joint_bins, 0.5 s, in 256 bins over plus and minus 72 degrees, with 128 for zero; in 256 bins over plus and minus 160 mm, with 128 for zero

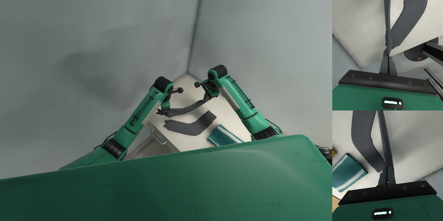R joints 24 34 -22 98 41 -106 103, 565 -334 975, 0 0 -100, 98 18 0, 3. L joints 30 -5 -44 89 19 -112 139, 521 -61 976, 0 -1 -100, -100 -1 0, 3. Torso joints 833. Base. Camera 125 -11 1609, 52 -8 -85, -14 -99 0

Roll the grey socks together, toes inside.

89 149 145 162 136 139 141 12 117 130 106 148 126 124 147 12 128 128 128 128
